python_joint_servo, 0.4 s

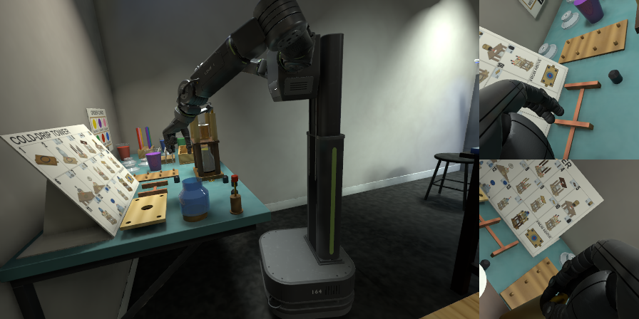R joints 113 28 -117 112 67 -48 68, 506 -10 1026, 1 0 -100, 87 49 1, 0, tips 13 32 103, 20 43 104, 5 47 104, -8 34 48, -18 34 43. L joints 101 70 -126 107 78 -28 13, 502 300 905, 0 0 -100, -87 50 0, 65, tips 13 0 105, 20 -78 105, 5 -78 105, -8 -34 55, -18 -33 50. Torso joints 742. Base. Camera 315 1023 1032, -1 -97 -24, -100 3 -7
right.servo_j([1.967, 0.489, -2.034, 1.955, 1.162, -0.834, 1.179])
right.gripper.move(0.000)
right.move_thumb(0.013, 0.032, 0.103)
right.move_index(0.020, 0.043, 0.104)
right.move_middle(0.005, 0.047, 0.104)
right.move_ring(-0.008, 0.034, 0.048)
right.move_little(-0.018, 0.034, 0.043)
left.servo_j([1.760, 1.226, -2.197, 1.868, 1.353, -0.488, 0.222])
left.gripper.move(0.065)
left.move_thumb(0.013, 0.000, 0.105)
left.move_index(0.020, -0.078, 0.105)
left.move_middle(0.005, -0.078, 0.105)
left.move_ring(-0.008, -0.034, 0.055)
left.move_little(-0.018, -0.033, 0.050)
torso.move(0.742)
base.move(0.000, 0.000, 0.000)

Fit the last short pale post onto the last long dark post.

right.servo_j([1.979, 0.495, -2.026, 1.964, 1.181, -0.846, 1.171])
right.move_thumb(0.014, 0.043, 0.099)
right.move_index(0.019, 0.040, 0.102)
right.move_middle(0.005, 0.040, 0.102)
right.move_ring(-0.009, 0.035, 0.047)
right.move_little(-0.018, 0.035, 0.042)
left.servo_j([1.766, 1.234, -2.196, 1.878, 1.347, -0.493, 0.226])
left.move_ring(-0.008, -0.034, 0.056)
left.move_little(-0.017, -0.033, 0.049)
